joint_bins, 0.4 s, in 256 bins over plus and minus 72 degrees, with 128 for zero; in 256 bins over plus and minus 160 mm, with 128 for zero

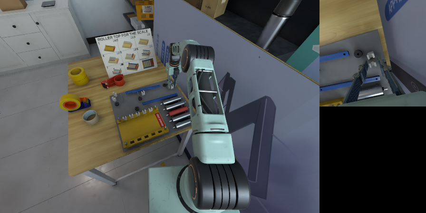R joints 3 71 8 50 -9 60 -15, 702 0 43, 0 0 -100, 33 -94 0, 37. Torso joints 327. Camera -6 131 734, 59 -3 -80, -6 -100 0

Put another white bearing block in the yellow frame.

128 128 128 128 128 128 128 24 128
